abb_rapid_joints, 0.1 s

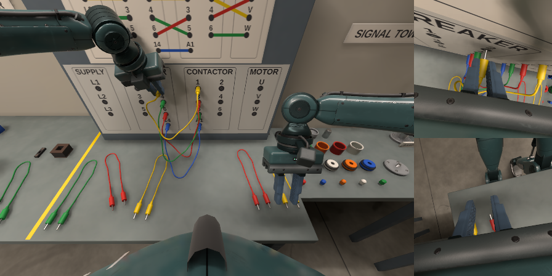R joints 95 49 -103 117 116 -92 -114, 296 -185 119, -50 0 -87, 1 100 0, 26. L joints 117 39 -111 97 90 -59 63, 578 150 243, 50 -16 -85, 1 -98 19, 12. Torso joints 361. Base. Head 0 44. Camera 112 0 493, 72 0 -69, 0 -100 0
T_ROB_R: MoveAbsJ [94.8,49.3,-102.7,116.8,116.0,-92.4,-114.1], vmax, fine, tool0;
T_ROB_R: g_MoveTo 26.1;
T_ROB_L: MoveAbsJ [116.9,39.3,-111.4,96.8,89.8,-59.0,62.6], vmax, fine, tool0;
T_ROB_L: g_MoveTo 12.5;
Set_torso [361.3];
Set_base [0.0,0.0,0.0];
Set_head [0.0,44.0];

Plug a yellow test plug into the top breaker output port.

T_ROB_R: MoveAbsJ [94.8,49.2,-102.7,116.7,116.0,-92.4,-114.2], vmax, fine, tool0;
T_ROB_L: MoveAbsJ [116.3,38.6,-111.2,95.3,89.9,-58.8,61.7], vmax, fine, tool0;
T_ROB_L: g_MoveTo 0.0;
